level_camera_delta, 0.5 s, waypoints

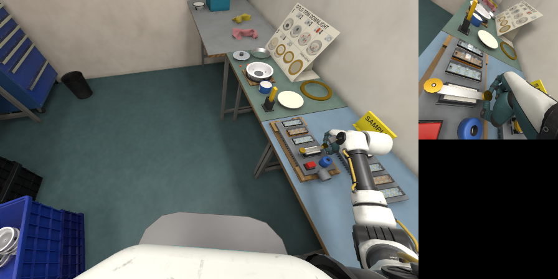R 514 648 407, 0 100 0, 15 0 99, 8, tips 18 31 106, 18 63 108, 6 45 63, -10 43 56, -22 41 51. Base. Camera 709, 0 82 57, 100 0 0

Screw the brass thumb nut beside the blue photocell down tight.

R500500500500501500514t499491500i499510500m500500506r500499504l501498505 B500500500
